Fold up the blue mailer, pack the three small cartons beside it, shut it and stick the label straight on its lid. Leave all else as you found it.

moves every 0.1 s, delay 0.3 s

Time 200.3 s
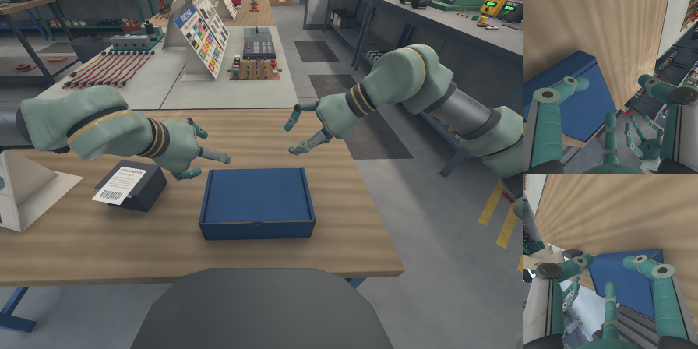C546 R522578360442577525544556430046t500464647i525514647m475515647e610559308 L465579347536572560476445580074t500551647i537479647m465480647e379536300 E500546

R531497515489528485500t500508498i493496497m507496497e488478508 L455503521519522499500t500497499i492504498m507504498e481510460
R527497513490524487500t500501500i504502501m497502501e484479510 L461502519517519499500t500498500i499501500m501500500e489506472
R524496512491521489500t500502500e484480509 L465501518516516499500t500498500
R522496511492519489500t500500501 L468501516515514500500
R521496510493519490500i502501501 L470501516514514500500i501499500
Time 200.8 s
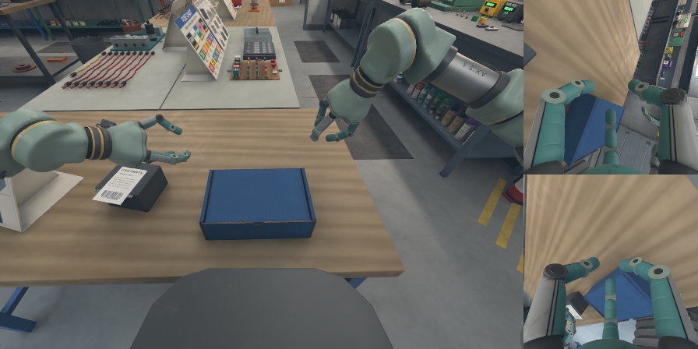C546 R537578368475592528515533407030t500474646i518511645m481511645e607545311 L445581357559553561502424564053t500538646i529483646m472484646e360548273 E500546

R521496510493519490500 L471501515513514500500
R521496510493519490500 L471501515513515499500e502523503
R518496509493516492500 L476500512512513499500e503522505
R513497506 L485498507
R507498502498505497500 L493497502
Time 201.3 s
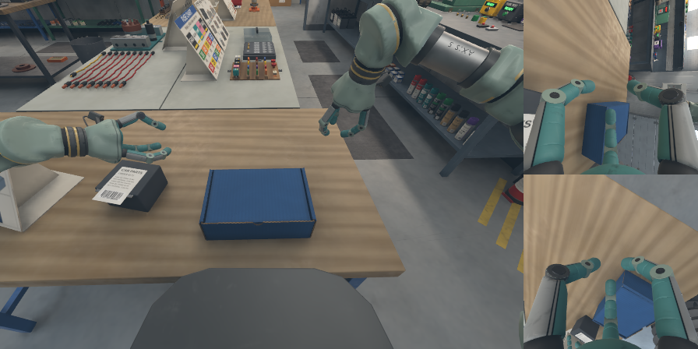C546 R546577372494597522494522403035t500474646i523513646m478513646e601537313 L432582364571542557513413548054t500535646i530483647m470482647e358551268 E500546

hold
hold
hold
hold
hold
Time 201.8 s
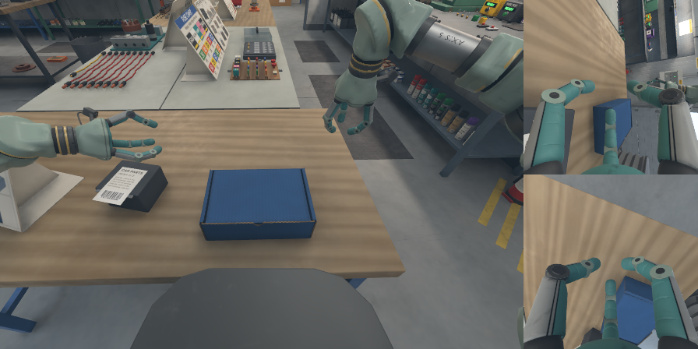C546 R550577374503598517484518403036t500474646i523513646m478513646e598533315 L427582366576537553516409539054t500535646i530483647m470482647e358557268 E500546

hold
R501499500 L503498499
hold
hold
hold
hold
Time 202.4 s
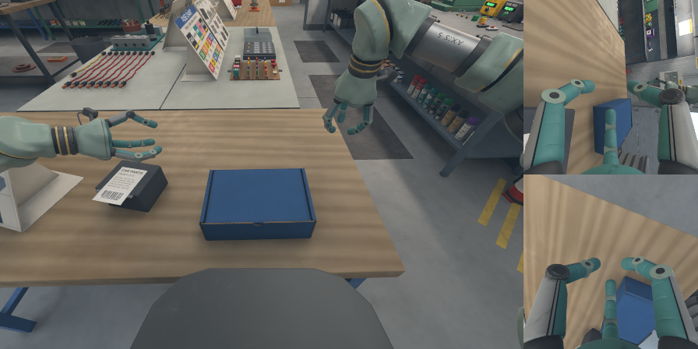C546 R550577374503598518484518403036t500474646i523513646m478513646e597533315 L427582366576537553516409539054t500535646i530483647m470482647e358557268 E500546

B496501504
B484504515
B468507530
L498496494 B454510543
B447512549
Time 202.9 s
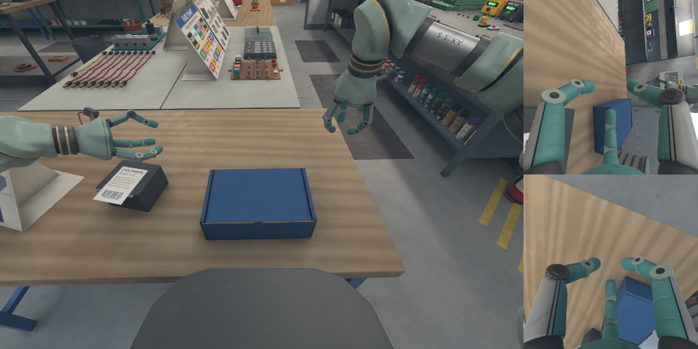C546 R550578374503598517484518403036t500474646i523513646m478513646e597533314 L428582366576537553516409539054t500535646i530483647m470482647e358557269 E500546

B447512549
B456510541
R504504505 B471506528
hold
hold
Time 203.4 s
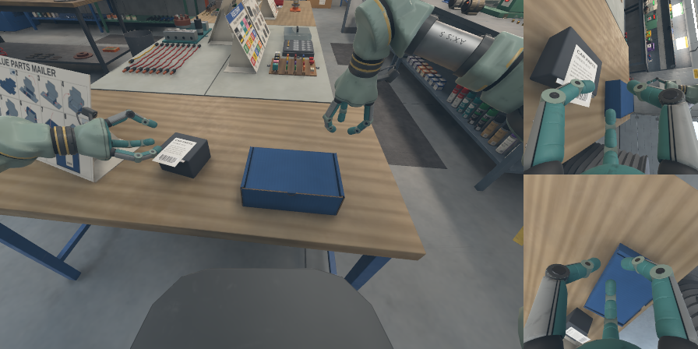C546 R550576374503598518484519403036t500474646i523513646m478513646e599533316 L428581366576536554516409538054t500535646i530483647m470482647e359557269 E500546

hold
hold
hold
hold
hold
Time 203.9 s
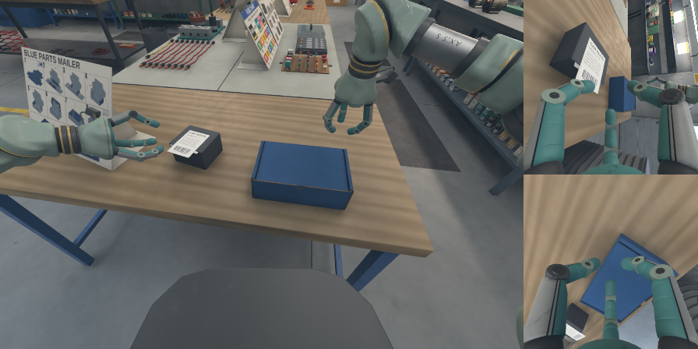C546 R550578375503599517484517403036t500474646i523513646m478513646e596533314 L428583367576537553516410539054t500535646i530483647m470482647e358557268 E500546

hold
hold
hold
hold
hold
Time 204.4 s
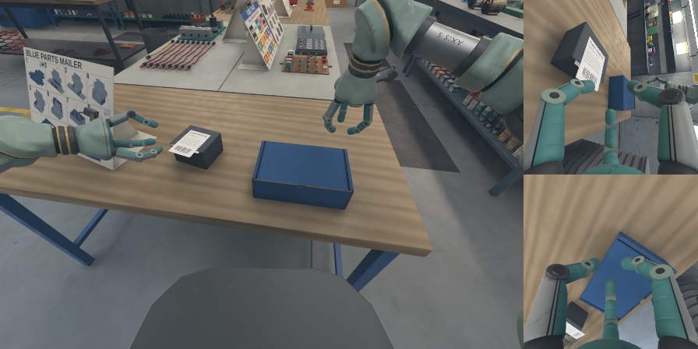C546 R550577375503598518484518403036t500474646i523513646m478513646e597533315 L428582367576537553516409539054t500535646i530483647m470482647e358557269 E500546

hold
hold
L502517500t500495500i496503500m504503500
L502534501500501500500
L503548501t500495500i495503500m504503500
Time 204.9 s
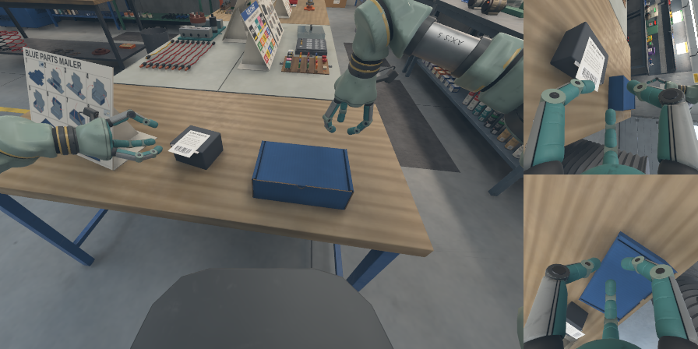C546 R550577375503598518484518403036t500474646i523513646m478513646e597533315 L428582366576537553516409539054t500535646i530483647m470482647e358557269 E500546

L504549502t500495500i495502500m505503500
L506539504t500495500i495502500
L509527505t500495500i495502500m505503500
L511515507t500495500i496503500m505503500
L513507507t500495500i496503500m505503500
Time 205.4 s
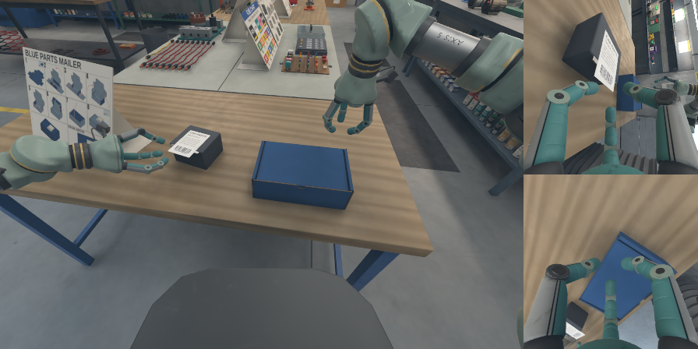C546 R550577375503598518484518403036t500474646i523513646m478513646e597533315 L428596367577537553516409539041t500528646i524486647m475486647e359562270 E500546

L513502508t500495500i496503500m505503500
L512499507t500495500i495503500m505503500
L510498507t500495500i495503500m505503500
L509497506t500495500i495503500m505503500
L508497505t500495500i495503500m505503500
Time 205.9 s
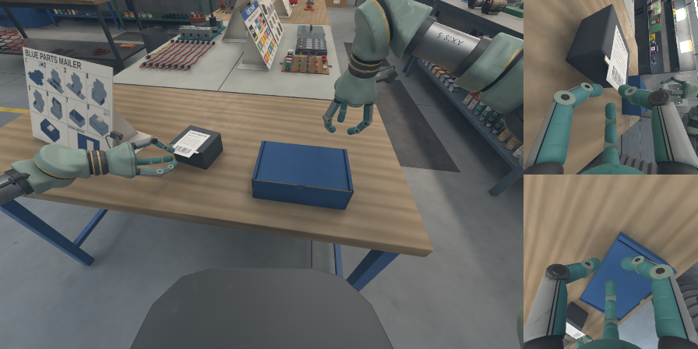C546 R550577375503598518484518403036t500474646i523513646m478513646e597533315 L432601370577536553516409539025t500521646i518490647m482490647e362566274 E500546

L508497504t500495500i495503500m505503500
L507497503t500495500i495503500m505503500
L507498503t500495500i495503499m505503499
L505498502t500495500i495503499m505503499
L505498502t500501500i495503500m501501500
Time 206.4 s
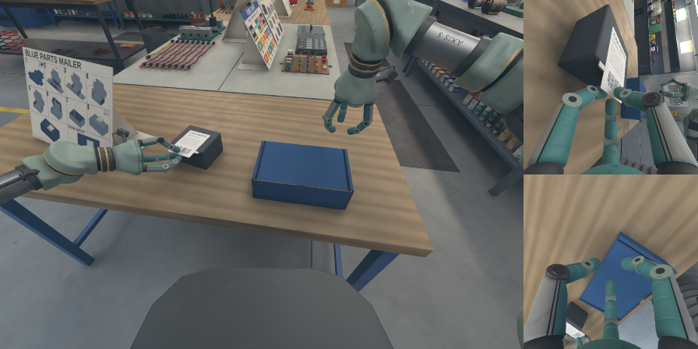C546 R550577375503598518484518403036t500474646i523513646m478513646e597533315 L435601373577537553516409539010t500513647i511494647m489494647e363566277 E500546

Lt500501500i498501500
Lt500494497i494504496m507506495
L503497501t500487494i487508490m514510491
Lt500484491i483510486m519513486
L501495499m518512487
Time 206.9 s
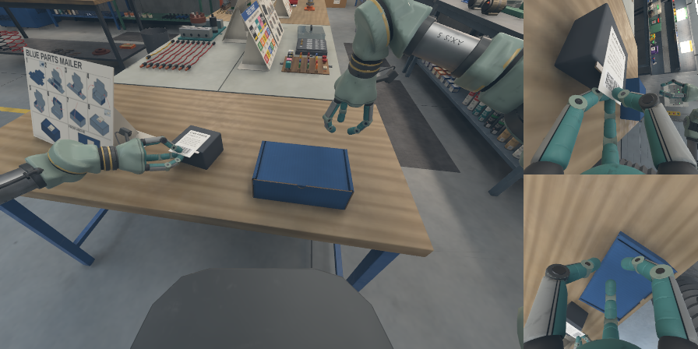C546 R550577375503598518484518403036t500474646i523513646m478513646e598533315 L437601373577537553516409539003t500511647i506496647m492494647e364566278 E500546

L500492497t500486492i484510488
L499486493
L497480489
L496472484
L496466482502499500500t500489494i487507491m514509490
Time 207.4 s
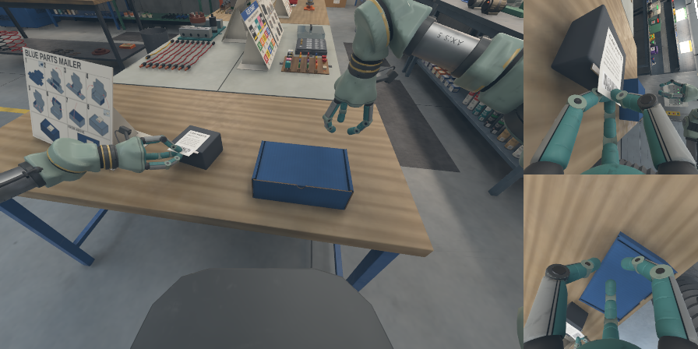C546 R550577375503598518484518403036t500474646i523513646m478513646e597533315 L437600374577536553516409539000t500508645i505497645m494495646e364566278 E500546

L505465483506498498500t500491496i489506493m511508493
L517467484511497496500
L532471486518495494500t500490495
L544474487523494492500
L552477488525493491500i488507492m512508491
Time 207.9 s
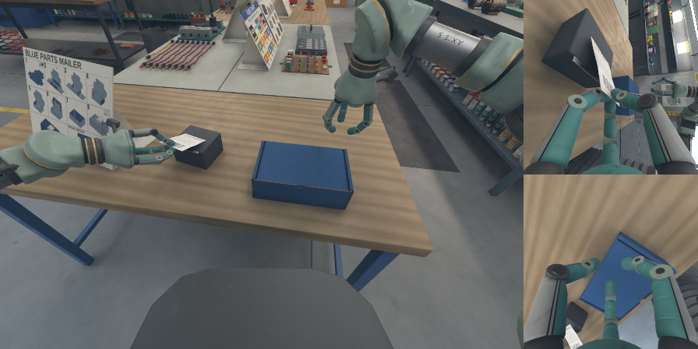C546 R550577375503598518484518403036t500474646i523513646m478513646e597533315 L435591369576536554516409538000t500508646i505497645m494495645e361561273 E500546

L558478489523493491500e511510522
L563481489516494493500e517498536
L567484491509494496500i489506493m511508493e523488548
L570488491503494499500
L571491492500495501500
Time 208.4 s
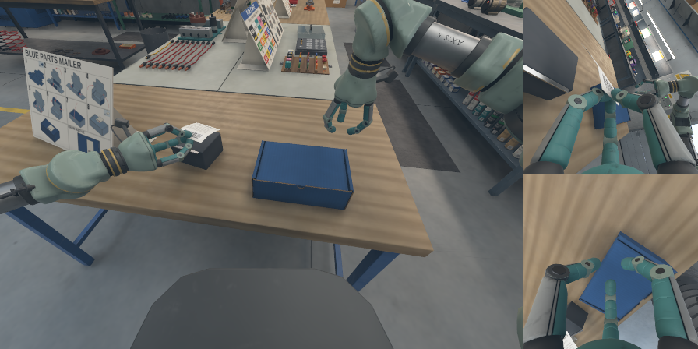C546 R550577375503598518484518403036t500474646i523513646m478513646e597533315 L453580365574510567504401510000t500508646i505497645m494496645e361563273 E500546

L571493492498495502500
L572493492498495502500
L572495492497495502500
L572498491497496501500
L571504492497496501500
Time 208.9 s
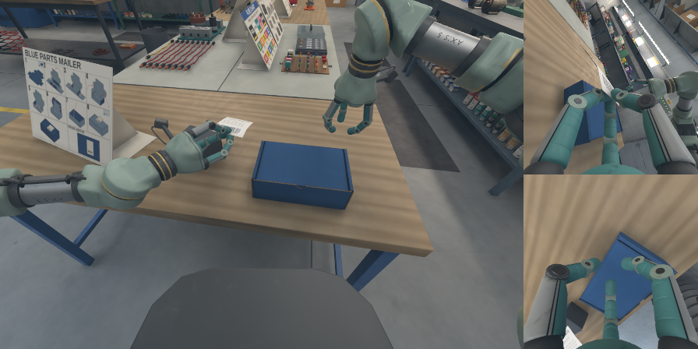C546 R550577375503598518484518403036t500474646i523513646m478513646e597533315 L479575362569505572501400506000t500508646i505497645m494495646e372559293 E500546

L571509493497497501500e572512546
L570514493497497501500e575516540
L567514494497497501500
L557513494
L544510495498498500500
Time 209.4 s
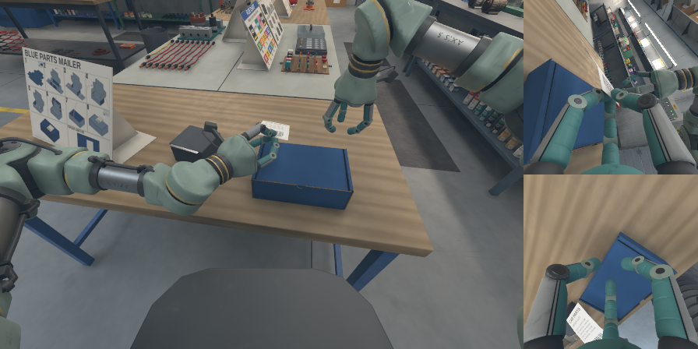C546 R550577375503598518484518403036t500474646i523513646m478513646e597533315 L506577360566509575502401510000t500508646i505497645m494495646e395560314 E500546

L527505497
hold
hold
hold
hold
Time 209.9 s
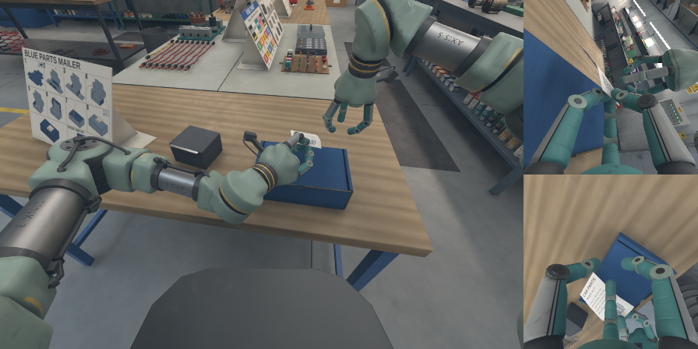C546 R550577375503598518484518403036t500474646i523513646m478513646e597533315 L525582358563512576502401513000t500508646i505497645m494495646e418566323 E500546

hold
hold
L498499498
hold
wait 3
L498500497499500501500
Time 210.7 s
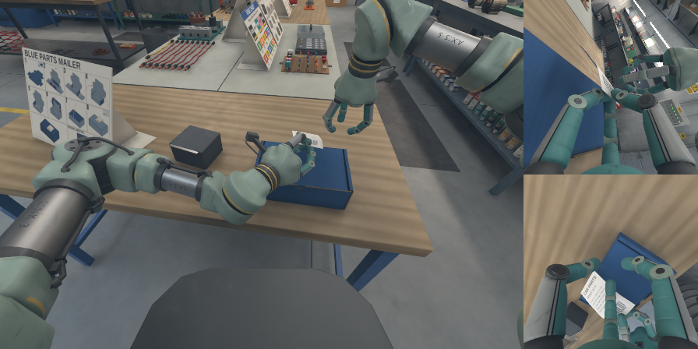C546 R550577375503598518484518403036t500474646i523513646m478513646e597533315 L525582358563512576502401514000t500508646i505497645m494495646e419566324 E500546

L498503494497500501500
L497507491495500501500
R498499499 L497511489494500501500
R492503499 L497513488493500501500
R484509500 L497515487493500501500
R471517500 L497515488491500501500
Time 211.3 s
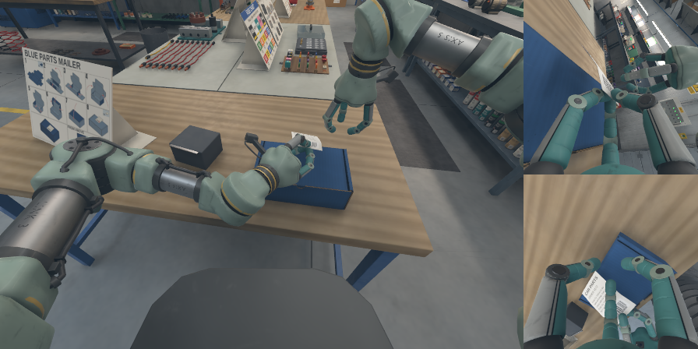C546 R550577375503598518484518403036t500474646i523513646m478513646e597533315 L525583357563514576503401516000t500508646i505497645m494495646e419566324 E500546

R460522501 L497516489490500502500
R453522502 L497515490490500502500
R453518502 L498514489490500502500
R460513501 L498511490491500501500
R471508500 L499508492493500501500
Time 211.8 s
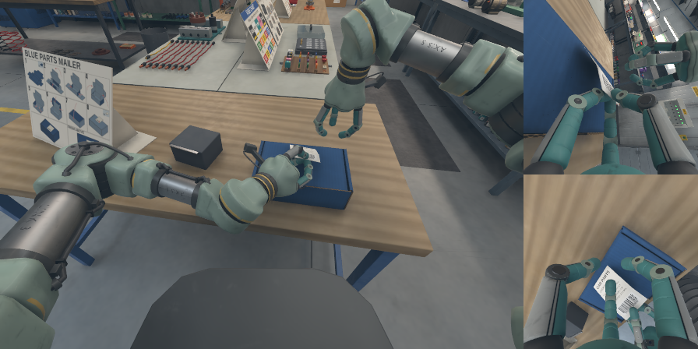C546 R544581375503598517484518403036t500474646i523513646m478513646e593536318 L524589353563523574505404526000t500508646i505497645m494495646e418568323 E500546

R482504499500500500500
R491501499
hold
hold
hold
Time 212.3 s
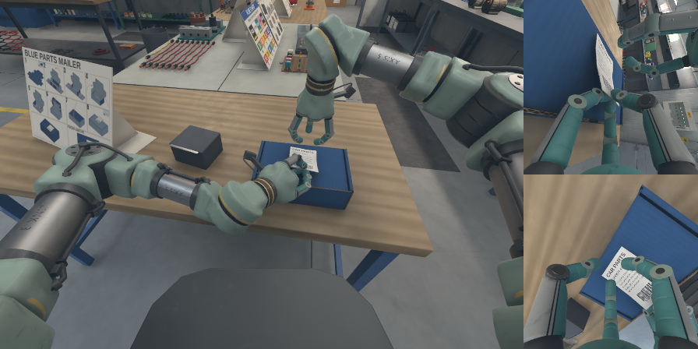C546 R530587376503598517484518403036t500474646i523513646m478513646e583539322 L523594350563532571506407536000t500508646i505497645m494495646e419569323 E500546

hold
hold
R499498499
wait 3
R500503498
R500508498
R501516499500501500500
R501521499
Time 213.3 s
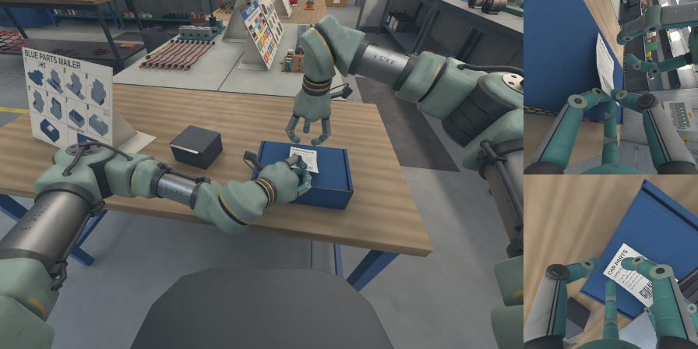C546 R529587376503598517484517403036t500474646i523513646m478513646e582539323 L523594350562533571506407537000t500508646i505497645m494495646e419568323 E500546

R501522499
R500519499
R500514499
R500509499 L500499500
hold
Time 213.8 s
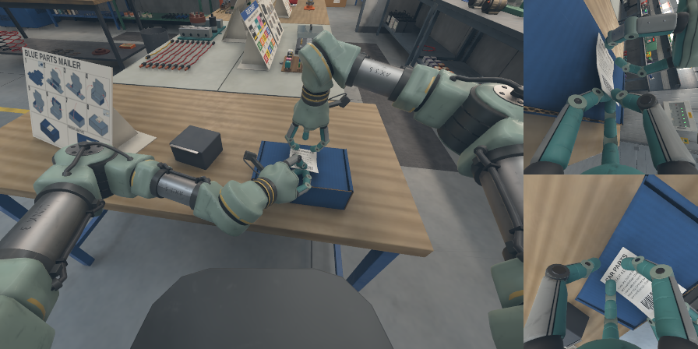C546 R529594376503598517483517403036t500474646i523513646m478513646e582542323 L523594350562533571506407537000t500508646i505497645m494495646e419568323 E500546

R500505499m499501501
hold
Ri500501501
Rm498502501
L500499500
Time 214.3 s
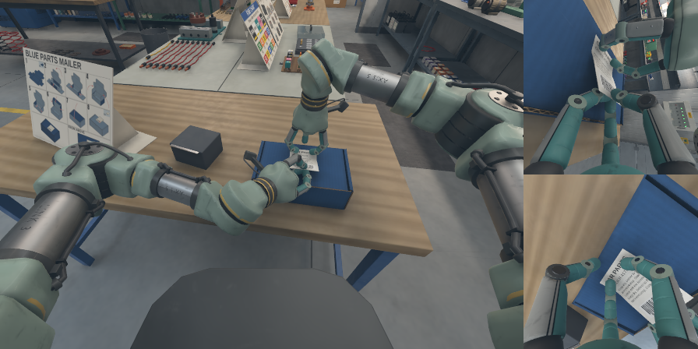C546 R529596376503598517483518403035t500474646i522512646m478512646e583545323 L523594350563532571506407537000t500508646i505497645m494496646e419569324 E500546

hold
Ri500502502m498502502
L500499501
Rm498503502
Ri501502502
Rm497503502 Lt500489494i488508492m514508491
Ri501503502 Lt500487493i486509490m515509489
Lt500486492i484510488m517510488
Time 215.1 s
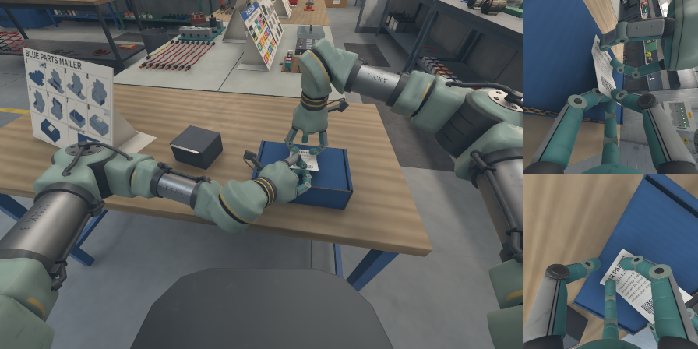C546 R529596376503598517483517403035t500474646i522512646m478512646e583545324 L523594351563532571506407537000t500508646i505497645m494496646e419568324 E500546

hold
Ri502503501m497504501
Lt500493497i492505495m509505495
L500499501t500501500i500500501m501500500
R500505499 L500498501t500502500i501499500m499499500
Lt500503500i503499500m498499500
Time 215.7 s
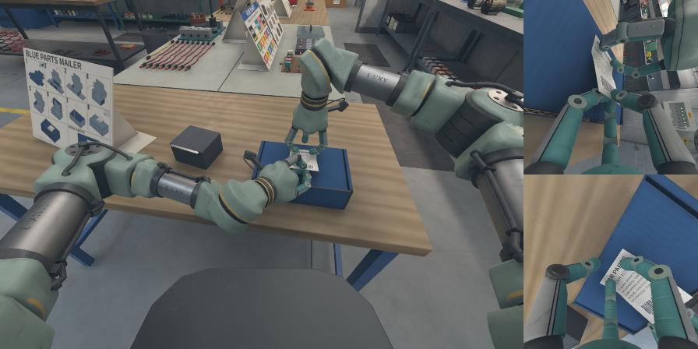C546 R529596376503598517483517403035t500474646i522512647m478512647e582544324 L523594351563532571506407537000t500508646i505497645m494496645e419568324 E500546

Ri502503502m496504502 L500497498t500503499i504498499m497499499
L499497494t500505500i507496500m496499499
Ri503503502 L498497488i509495501m496499500
L497498482i510496502m496499501
L495498478i508497502m497499501
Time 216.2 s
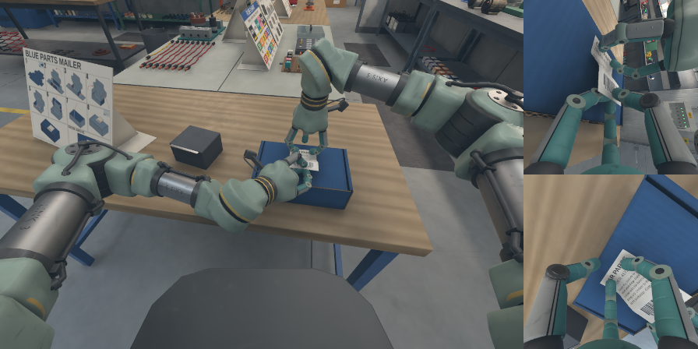C546 R529596376503598517483517403035t500474646i522513646m478513646e582544324 L523594351562533571506407537003t500511646i506496645m491494646e419568324 E500546

L493497475
Ri505500502 L484494477t500501500i498500499e489499497
Ri505499502 L471490483i494501498
Ri505498502m498500502 L457485493i490502496
Ri505498501m499498501 L445481504i488503495
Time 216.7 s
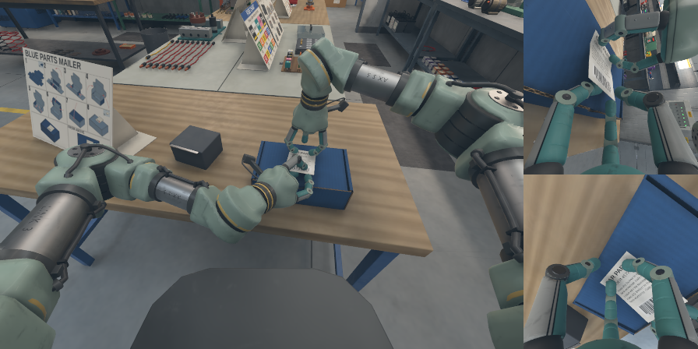C546 R529596376503599517483517403037t500474646i521516647m477514647e582544323 L523594346562532571507407537020t500515646i521490649m487492646e419570323 E500546

Rm499498501 L440479513i488503495
Ri504498501m499498501 L439479522i492503497
Ri503498501 L446481524i495502499
Rm499498501 L456484521
Ri502498501 L470488515i500501501
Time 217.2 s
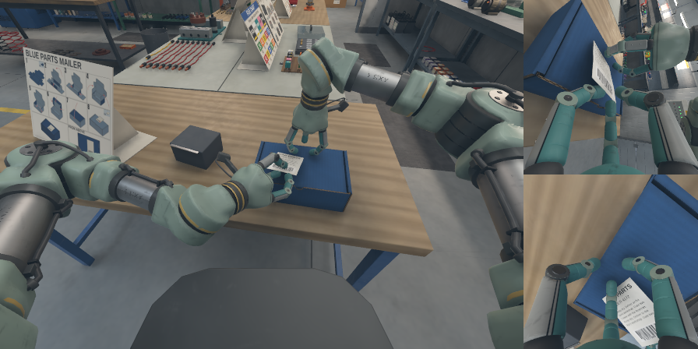C546 R529596376503599517483517403038t500474646i523514647m477515647e583544324 L508588344563532571506407537016t500516646i514491645m486492647e403563319 E500546

Li501500501
Rm498498501 Li502500501
Li503499501
Li503499501
Li503499501
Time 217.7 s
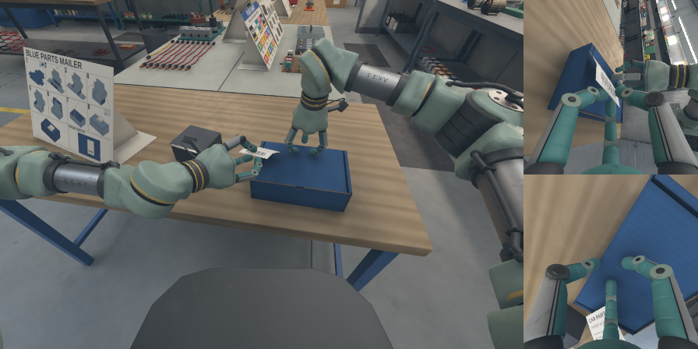C546 R529596376503599517483517403037t500474646i524513647m477514647e583545324 L492583351563532571506407537013t500516646i510493645m486492647e386555308 E500546

Ri501498500m499498500 Li503499501
hold
hold
L502499499i501500501
Rm499497501
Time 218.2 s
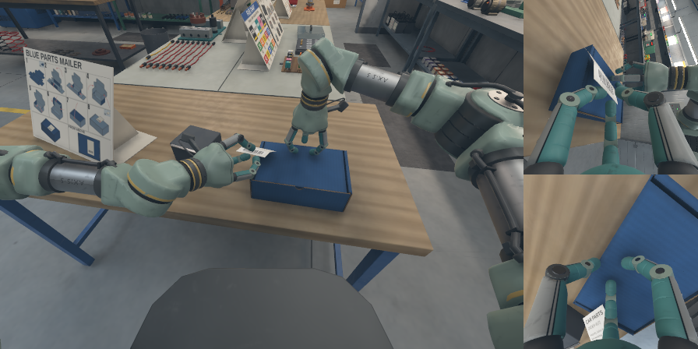C546 R529596376503599517483517403037t500474646i523513647m477514647e583545324 L491583352562532571506407537015t500516646i513492646m486492647e385554307 E500546

hold
hold
hold
R502503500i500499501m499497501 L502498500501500500500i499500499
R502501500 L504496500502499500500
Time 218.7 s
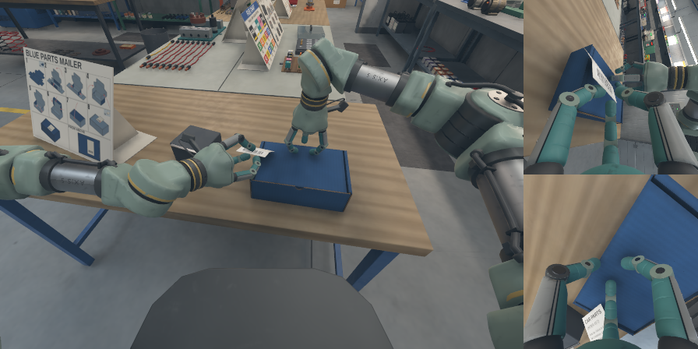C546 R529596376503599517483517403036t500474646i523512646m477513647e583545324 L491583352562532571506407537017t500516646i515492647m486492647e385555308 E500546

R501496498i500500501 L509493501503498499500
R500491497 L515491501504497499500i499500500
R499482496501501500500m500499500 L525492500504497499500
R499474496m501501500 L533493498504496499500
R499472496i499501499m501502499 L540495496503496499500
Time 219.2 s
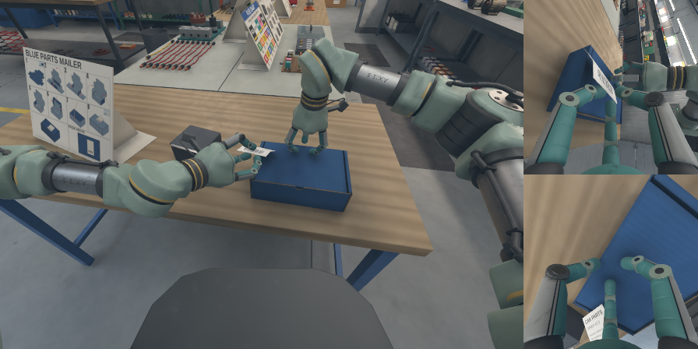C546 R529596376503599517483517403035t500474646i523512647m477512647e583544324 L492582352562531572506407535016t500516646i514492647m486492647e386555308 E500546

R500476498 L544496495502495500500i500501500
R500485498 L545498495500495500500
Rm500501500 L546499494499495500500
L545500494499495500500e558506522
R500498499 L543500493498496500500e557505517
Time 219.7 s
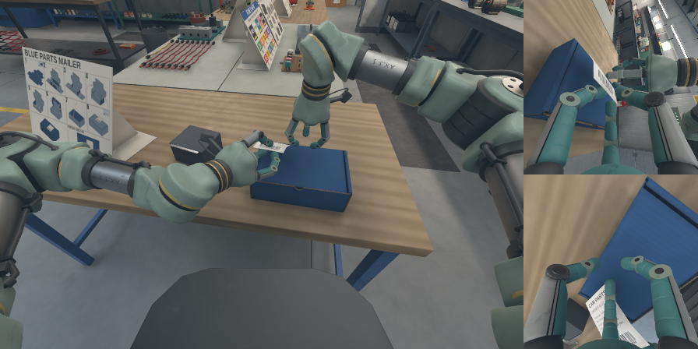C546 R528588375503598518483518403035t500474646i522513647m478512647e583539323 L503580351559527576503405532016t500516646i514492647m486492647e400558317 E500546

L536500494
L528499495499497500500
L517500496i500499499
hold
hold
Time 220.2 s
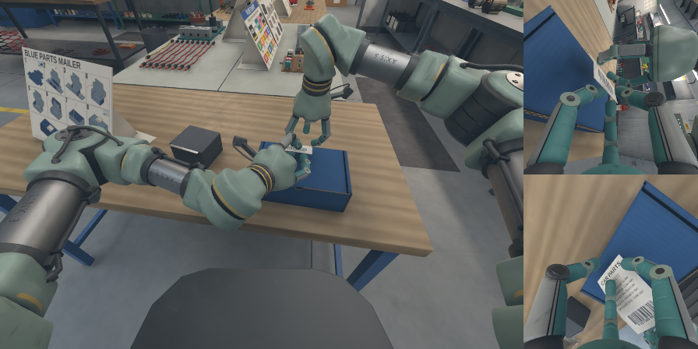C546 R528587374503598517483518403036t500474646i522513646m478513647e582538322 L518580350555529579501406533016t500516646i514493647m486492647e422561325 E500546

L500498498500500500500
hold
Li500500501
hold
Li500500501
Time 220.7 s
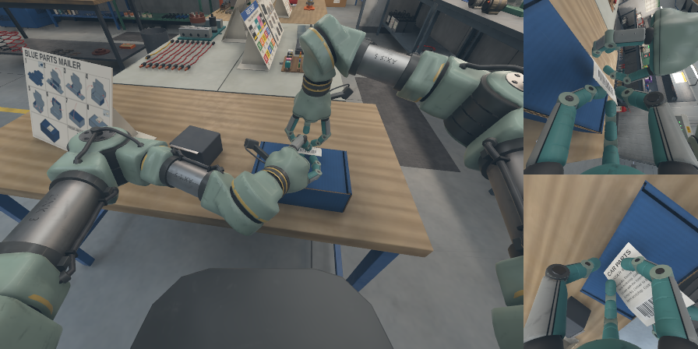C546 R528587374503598517483518403036t500474646i522513646m478513647e582538322 L524581349553529580501406534016t500516646i514492646m486492647e428563326 E500546

hold
hold
hold
L499501499499499500500
L499504499
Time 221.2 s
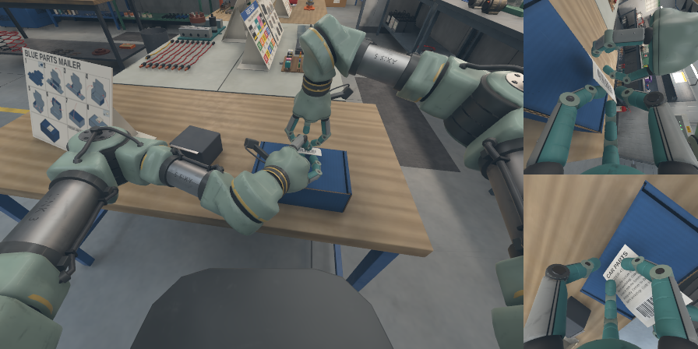C546 R528587375503598517483518403036t500474646i522513646m478513647e582538322 L524581349553529580501406534016t500516646i514492647m486492647e428562326 E500546

L499509499498498500500
L500513498498497501500i500501500
L499516496498497501500
L499518494498498501500
L498519493
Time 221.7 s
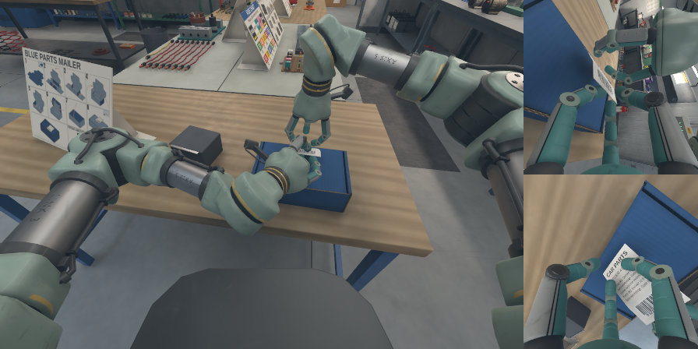C546 R528587375503598517483518403036t500474646i522513646m478513647e582538322 L524582349552530580501406535016t500516646i514492647m486492647e428563326 E500546

L498519492
L499516493
L499512494i500500499
hold
hold
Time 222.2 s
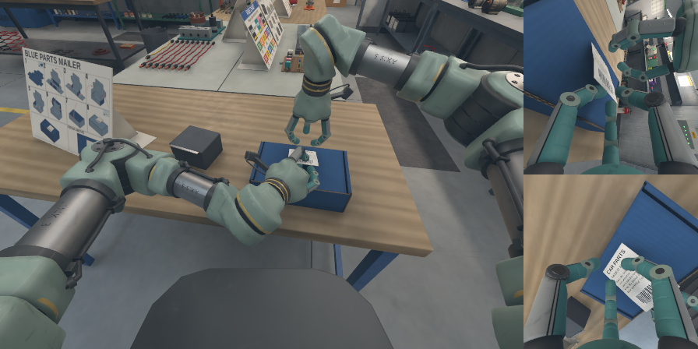C546 R528587375503598517483518403036t500474646i522513646m478513647e582538322 L523589348550533580501407537016t500516646i514492647m486492647e429569325 E500546

hold
Li500499500
hold
Li500499501
hold
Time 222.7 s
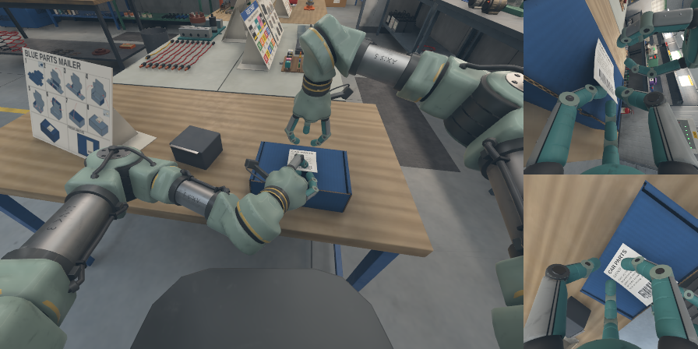C546 R528587375503598517483518403036t500474646i522513646m478513647e582538322 L523592346550533580501407537016t500516646i514493646m486492647e429572325 E500546

hold
L498499499
L498498498
hold
Li500501500
